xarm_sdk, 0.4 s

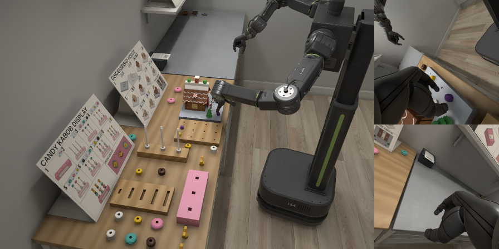R 500 -116 163, 0 0 -100, 97 -26 0, 20, tips 13 17 105, 13 62 106, 5 36 62, -8 34 56, -18 33 50. L 457 346 65, 25 -2 -97, 3 100 -2, 16, tips 13 -19 105, 13 -59 105, 6 -36 62, -8 -34 55, -18 -33 50. Base. Camera 79 1582 969, 32 -72 -62, -92 -40 -1
right.set_servo_cartesian([499.7, -116.0, 162.9, -179.8, 0.0, 75.0])
right.set_gripper_position(210)
right.move_thumb(12.8, 16.7, 104.8)
right.move_index(13.0, 62.3, 105.7)
right.move_middle(5.4, 36.3, 61.8)
right.move_ring(-8.3, 33.6, 55.5)
right.move_little(-17.6, 32.9, 50.0)
left.set_servo_cartesian([456.7, 345.7, 64.9, -178.9, 14.5, 178.8])
left.set_gripper_position(171)
left.move_thumb(13.3, -18.9, 104.5)
left.move_index(12.7, -59.0, 105.0)
left.move_middle(5.6, -36.5, 62.2)
left.move_ring(-8.2, -33.9, 55.2)
left.move_little(-18.3, -32.9, 49.7)
base.move(0.0, 0.0, 0.0)

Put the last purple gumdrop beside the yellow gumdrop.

right.set_servo_cartesian([499.6, -116.1, 162.9, -179.9, 0.0, 75.0])
right.set_gripper_position(215)
right.move_thumb(12.6, 16.8, 104.8)
right.move_middle(5.4, 36.3, 61.9)
right.move_ring(-8.3, 33.6, 56.0)
right.move_little(-18.2, 32.9, 49.6)
left.set_servo_cartesian([512.3, 427.7, 106.1, -179.5, 14.4, 200.9])
left.set_gripper_position(159)
left.move_thumb(12.2, -20.1, 104.8)
left.move_index(12.6, -58.6, 105.0)
left.move_middle(5.6, -36.6, 61.7)
left.move_ring(-8.2, -33.1, 54.6)
left.move_little(-18.1, -33.3, 49.3)
